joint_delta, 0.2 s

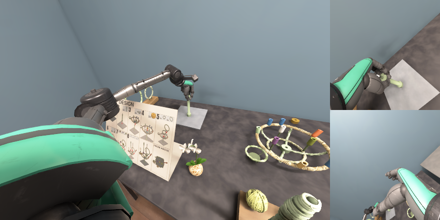R joints 35 63 19 121 -73 51 -99, 471 -223 535, 12 99 4, 99 -12 -5, 96, tips 15 -12 123, 21 106 124, 4 106 125, -13 107 122, -28 104 102. L joints 83 69 -69 79 70 -57 22, 631 468 151, 0 0 -100, -98 -17 0, 0, tips 17 -38 123, 26 -48 122, 2 -59 124, -10 -41 57, -21 -41 52. Torso joints 180. Base. Head 48 28. Camera 152 68 521, 48 66 -57, 73 -67 -15

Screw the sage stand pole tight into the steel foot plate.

R500500499500500500500500 L492492525447623508279499t503464480i493510495m503520488r499499499l500500499 B500500500 E500500
